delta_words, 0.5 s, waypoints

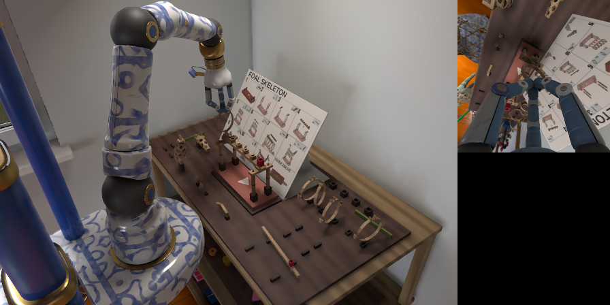R -53 555 1050, 8 100 5, 85 -9 52, 2, tips 0 -9 146, 8 4 146, -8 4 147. Base. Camera 833, -3 57 82, 100 6 0

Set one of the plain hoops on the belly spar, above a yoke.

R left 2 down 2 near 2 close 2t500508496i490495494m510494494 B500500500
